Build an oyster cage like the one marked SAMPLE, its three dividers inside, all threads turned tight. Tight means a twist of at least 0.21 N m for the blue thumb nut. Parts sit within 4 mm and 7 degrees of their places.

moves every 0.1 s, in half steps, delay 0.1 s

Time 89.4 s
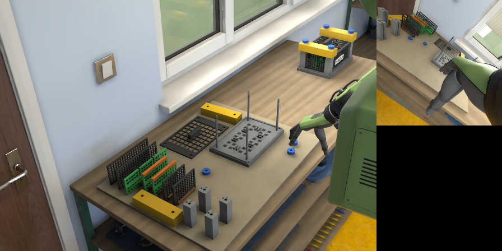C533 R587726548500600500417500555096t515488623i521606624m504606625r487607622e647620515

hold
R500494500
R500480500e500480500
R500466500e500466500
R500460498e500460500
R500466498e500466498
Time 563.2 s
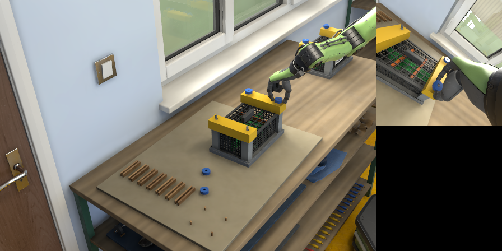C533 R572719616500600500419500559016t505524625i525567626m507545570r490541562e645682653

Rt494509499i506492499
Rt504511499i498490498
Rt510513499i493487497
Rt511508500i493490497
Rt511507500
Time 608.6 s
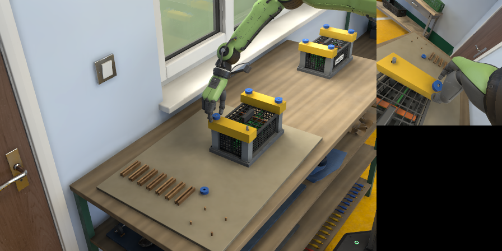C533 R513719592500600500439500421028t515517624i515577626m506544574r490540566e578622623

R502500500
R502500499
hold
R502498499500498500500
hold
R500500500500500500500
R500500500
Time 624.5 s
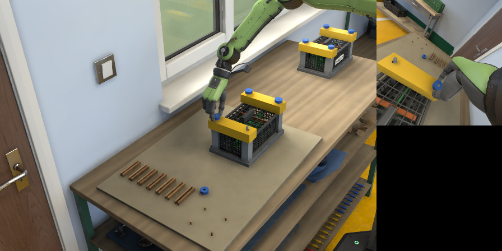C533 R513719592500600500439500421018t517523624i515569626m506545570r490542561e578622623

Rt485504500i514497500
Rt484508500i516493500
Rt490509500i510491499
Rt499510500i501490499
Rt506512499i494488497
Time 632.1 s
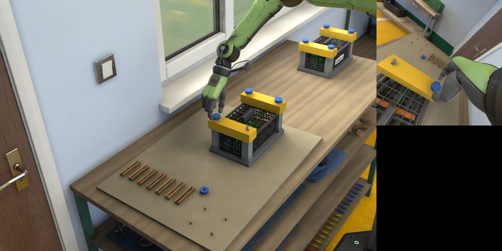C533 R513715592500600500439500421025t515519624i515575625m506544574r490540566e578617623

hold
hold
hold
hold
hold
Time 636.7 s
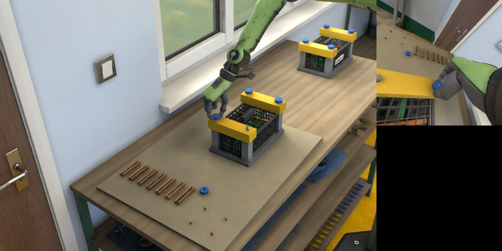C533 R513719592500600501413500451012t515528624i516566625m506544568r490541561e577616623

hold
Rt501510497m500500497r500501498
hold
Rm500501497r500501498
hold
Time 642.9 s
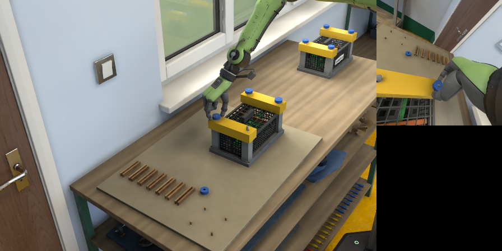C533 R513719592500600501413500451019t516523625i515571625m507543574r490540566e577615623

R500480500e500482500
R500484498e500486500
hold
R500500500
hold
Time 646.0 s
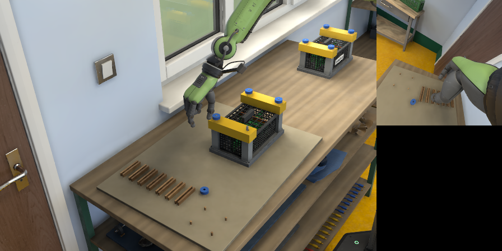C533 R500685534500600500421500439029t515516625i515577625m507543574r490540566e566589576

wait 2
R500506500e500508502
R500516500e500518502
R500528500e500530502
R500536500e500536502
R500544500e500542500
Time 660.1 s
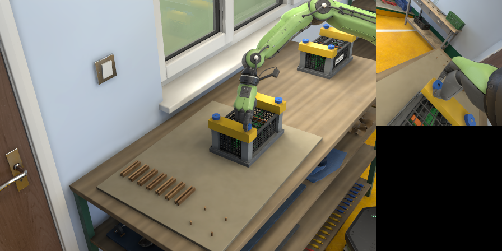C533 R539718572499600500463500407013t515528624i516566625m507545563r490543556e603639626

Rt500499500i500501500
Rt500498500i500502500
Rt500497500i500503500
Rt500496500i500504500
Rt500492500i500507501m500499504r500499504
Rm500499507r500498506
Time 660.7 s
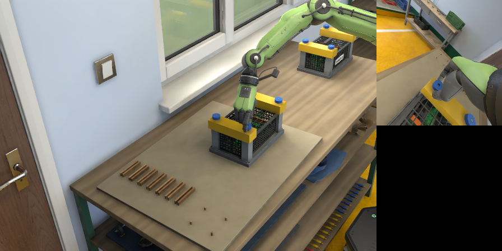C533 R539718572499600500463500407021t515522624i516572625m507544564r490542557e603639626

Rm500499507r500498508
Ri500502500m499500506
Rm499500504r500500504
hold
hold
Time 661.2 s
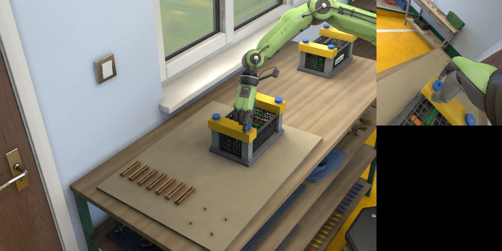C533 R539718572499600500463500407027t515517624i515576625m506543574r490541566e603639626

Rm500500501
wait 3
R502502499
hold
hold
R500500500500500498500
hold
R500500500500500500500
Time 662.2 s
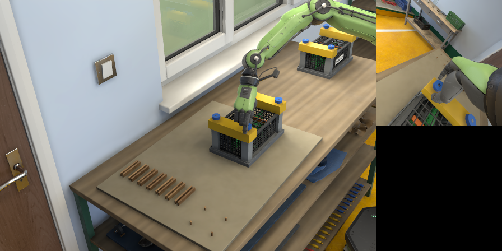C533 R539718572500600500462500407027t515517624i515576625m506543574r490541566e603639626

hold
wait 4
R503498511500496498500
R503498521499492498500
R496498526
R488500526
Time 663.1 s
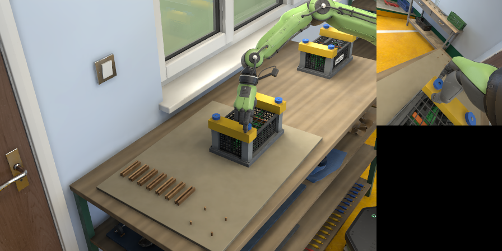C533 R539718575501600499466500406028t515517624i515578625m506543574r490541566e603640629

R487500528500498500500i499497500
R494500532500494498500i499495500
R502500533499490498500i500493499
R512502534499486496500i501491499
R523500522499480494500i502490499
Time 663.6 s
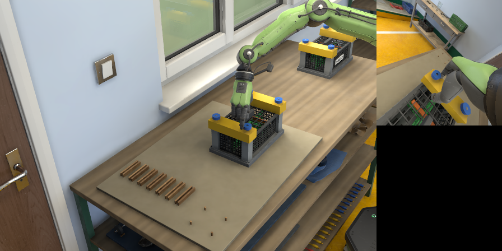C533 R538718582502600499470499405030t515517624i513581625m506543574r490541566e603643633

R534498506499478494500i502492500
R534500488499484496500i502495500
R527502474i502499501
R514500468500502500500i501501501
R504500466501508502500i500505501
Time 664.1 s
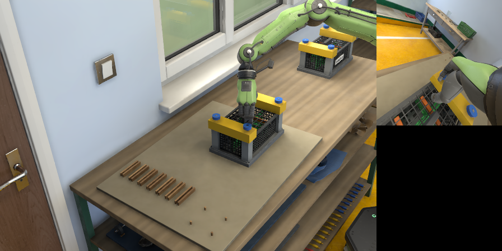C533 R544718581505600498481499402023t515517624i516568625m506543574r490541566e603642633

R493500468503512505500i499508501
R484500471503516505500i498511501
R476502482501518504500i498511501
R468500494501518504500i497511500
R469502509501514502500i497506499
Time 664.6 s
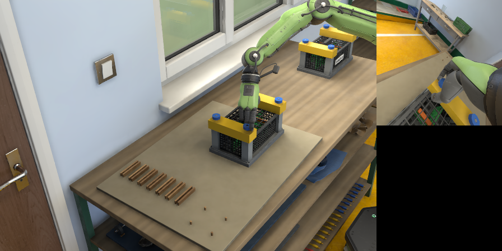C533 R542718575502600499470500405028t515517624i516578626m506543574r490541566e603640629

R477500519i498502499
R488498526500500502500i500497500
R495500530498494500500i501495500
R503500532499490498500i501494500
R511502531499484496500i502492500
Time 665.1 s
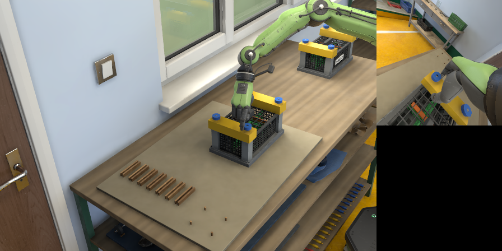C533 R537718580501600499468500405031t515517624i514583625m506543574r490541566e603642631

R523500522499480496500i502491500
R535498508498480493500i503491500
R536500488499484496500
R529502472
R514500466502500500500i500502500
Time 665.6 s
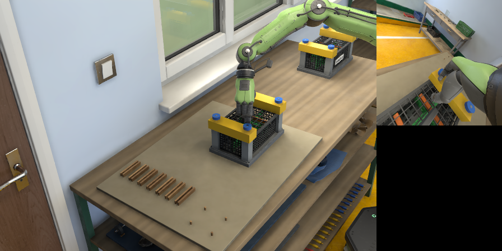C533 R543718583505600498481499402025t515517624i516571625m506543574r490541566e603642634

R504500466502508500500i499507501
R493500468501514502500i499509501
R484500471501518504500i498510501
R476502482501518504500i498509501
R468500494501516504500i497508500
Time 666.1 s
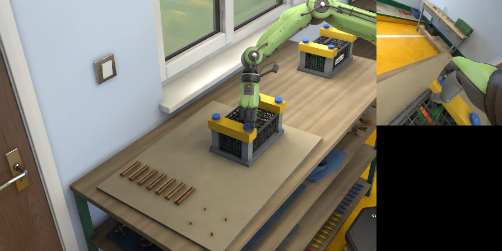C533 R543718575503600499472500404027t515517624i516576625m506543574r490541566e603640629

R471500509501512504500
R479500520501508502500i499499500
R488498526500502500500i501496500
R497500528500494498500i501496500
R503500532499488498500i501494500
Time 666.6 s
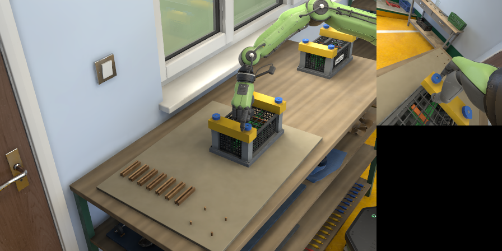C533 R538718579501600499466500406031t515517624i514583626m506543574r490541566e603642630

R511502531499484498500i502491500
R523500524497480495500i502490499
R535498508498480493500i503490499
R536500488499484494500i502494500
R527500472i501499500
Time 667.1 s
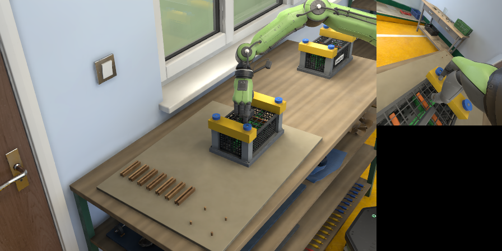C533 R542719584505600498479499402026t515517624i516573625m506543574r490541566e603643634

R512500466502500500500i500503501
R504500468501508502500i499507501
R493500469501514504500i498509501
R484500471501516504500i498510501
R476500482501518504500i498510500
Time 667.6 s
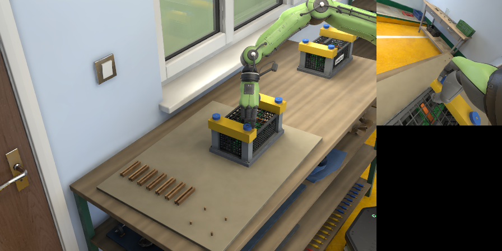C533 R544718576504600499476500403025t515517624i517571625m506543574r490541566e603640630

R468500494501518504500i497508500
R471500509501512504500
R479500520500506502500i500498500
R488500526500500500500i501496500
R495500528500496498500i501495500
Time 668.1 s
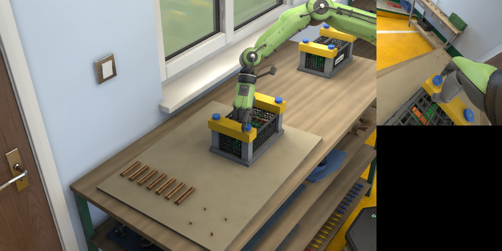C533 R538718577501600499466500406030t515517624i514581625m506543574r490541566e603641630

R503500532499490498500i501493500
R510502533497484495500i502491500
R523500524497480495500i502490500
R535500508499478496500i503490499
R536498488501484496500
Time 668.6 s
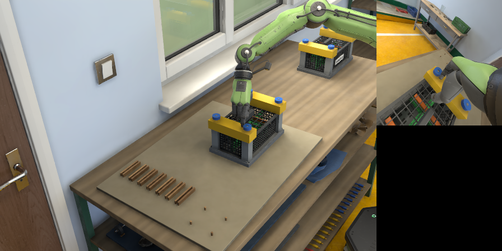C533 R539719585504600498476499403026t515517624i514574625m506543574r490541566e603644634

R529500472i501499500
R514502466500502500500i500503501
R504500468500508502500i499507501
R493500471501512502500i498509501
R484500473503516505500i498510501
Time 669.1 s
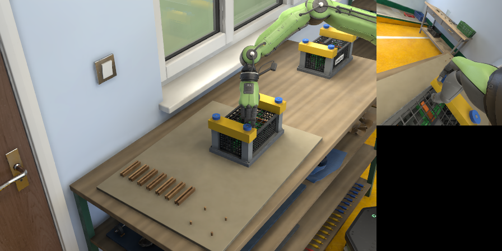C533 R545719578504600498478499402024t515517624i517570625m506543574r490541566e603640631

R476500480503518505500i498509501
R469500491501518504500i497508500
R474500490501518504500
R486502482499516504500i500499500
R496500481i501496500
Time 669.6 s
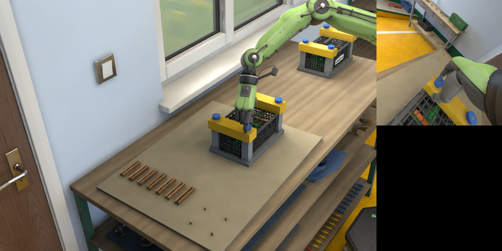C533 R539719574501600500464500407030t515517624i514581625m506543574r490541566e603639627

hold
hold
hold
hold
hold
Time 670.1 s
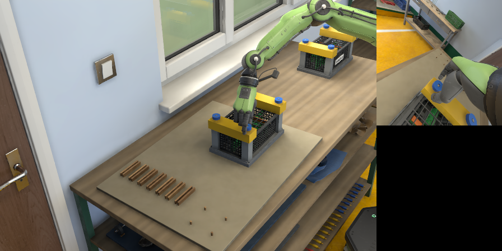C533 R539719572500600499461500408028t515517624i515577625m506543574r490541566e603640626

hold
hold
hold
R502498507500498500500
R501496513500494498500
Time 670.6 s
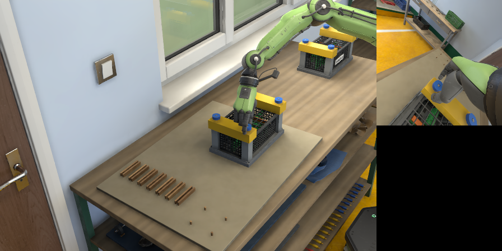C533 R539719572500600499462499408028t515517624i515577625m506543574r490541566e603640627

R493496521502498500500
R483500529
R490500535500496498500
R502502535499488496500
R508500535497484495500
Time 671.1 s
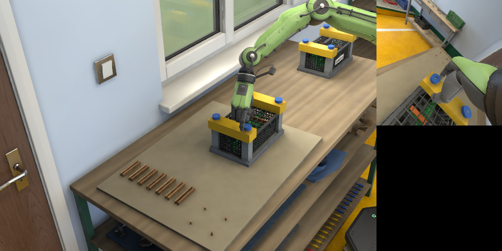C533 R537718579501600500465500406029t515517624i514579626m506543574r490541566e603641630

R515500532497482495500i501496500
R525500523498480493500i502494500
R534498506499480496500i502493500
R534500486499484496500i502496500
R527500472
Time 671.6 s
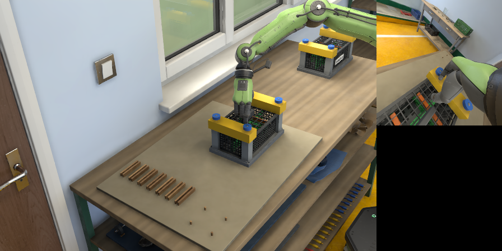C533 R542719585505600498480499402026t515517624i515573625m506543574r490541566e603643634

R514500466502500500500i501501500
R504502468501508502500i500505500
R495502470501514502500i499507500
R484500471503518505500i498509501
R476500482503518505500i498509501
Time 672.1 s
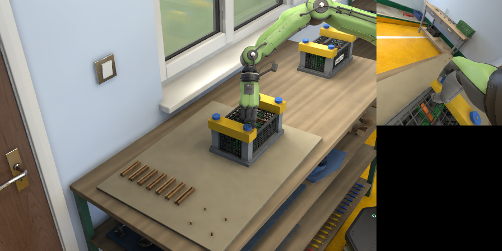C533 R544719577504600499476500403025t515517624i517571625m506543574r490541566e603640630

R469500492501518506500i497509501
R469502509501514504500
R476500521i498500500
R487498528500500500500i500498500
R497500530500494500500i500495500
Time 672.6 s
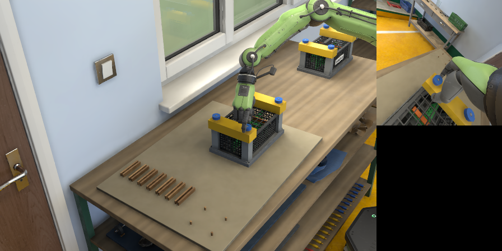C533 R538719578501600500466500406030t515517624i514582626m506543574r490541566e603642630

R503500532499490498500i501494499
R511500531499486496500i502491499
R523500522499482496500i503490499
R534500506499480496500i503492500
R534500488499484496500i502495500
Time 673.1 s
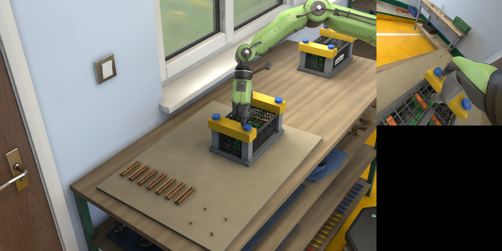C533 R540719585504600498477499403027t515517624i515574624m506543574r490541566e603644634

R527500474i501499501
R514500466500502500500i500502501
R504500466501508502500i499506501
R493500469501514504500i498508501
R484500473503516505500i498509501
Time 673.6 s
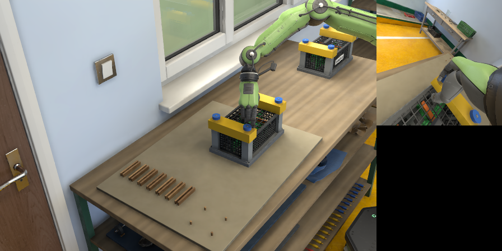C533 R545719578505600499478500402024t515517624i517569625m506543574r490541566e603641631

R475500484503518505500i498510500
R469500491501518504500i497509500
R476502488501518504500
R486502480501516504500i499500500
R496500483i501496500
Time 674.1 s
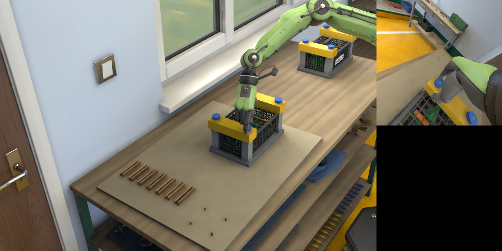C533 R539719574501600500464500407030t515517624i514581626m506543574r490541566e603640627

hold
hold
R500500502i500498500
hold
hold
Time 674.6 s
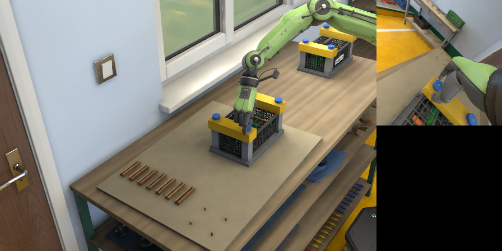C533 R539719572500600500462500408028t515517624i515577626m506543574r490541566e603639626

hold
hold
hold
hold
Rt500504500i500495500
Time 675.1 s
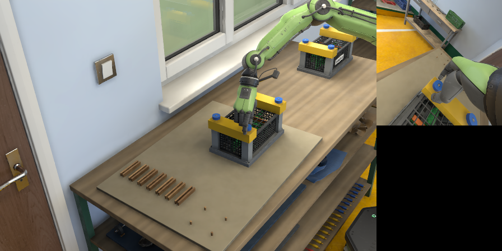C533 R539719572500600500462500408028t515517624i515576626m506543574r490541566e603639626

Ri500494500
Rt500504500i500494500
Rt500504500i500494500
Rt500504500i500494500
Rt500504500i500494500
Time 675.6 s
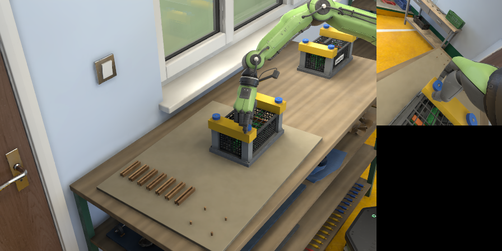C533 R539719572500600500462500408018t515523624i515568626m506543574r490541566e603639626

Rt500504500i500494500
Rt500504500i500499499
Rt500504500
Rt500501500i501494499
Rt500505499i501489498m500500499r500500499
Rt501509498i502485497m500500497r500500497
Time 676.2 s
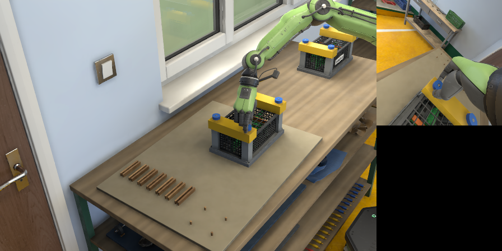C533 R539719572500600500462500408013t515527625i515567626m506543574r490541566e603639626

Rt501511497i502485496
Rm500500497r500500497
Rm500500497r500500497
Rm500500497
Rm500500497r500500497
